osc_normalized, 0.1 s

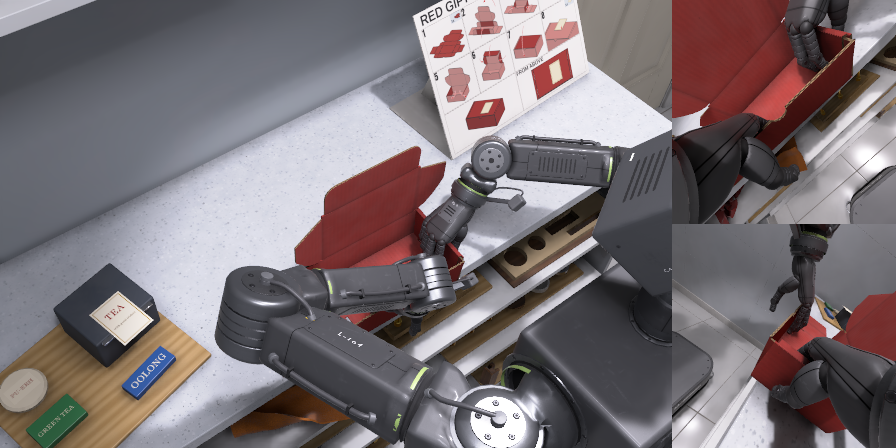R 446 -105 875, -14 7 -99, -1 100 7, 7, tips 12 31 104, 17 50 105, 3 51 104, -11 48 103, -23 49 91. L 378 40 880, -27 2 -96, -96 7 27, 52, tips 14 -26 104, 17 -90 104, 3 -91 104, -10 -88 102, -23 -85 87. Base. Camera -92 536 2021, 49 -36 -79, -59 -81 1

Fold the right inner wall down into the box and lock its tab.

[0.000, 0.000, 0.000, 0.001, 0.002, 0.004, 1.00, 0.000, 0.000, 0.000, 0.000, 0.000, 0.000, 0.000, 0.000, 0.000, 0.000, 0.000, 0.000, 0.000, 0.000, 0.000, 0.003, 0.000, 0.000, 0.000, 0.000, 0.000, -0.92, -0.001, 0.011, -0.002, 0.000, 0.000, 0.000, 0.000, 0.000, 0.000, 0.000, 0.000, 0.000, 0.002, -0.004, -0.006, 0.000, 0.000, 0.000]
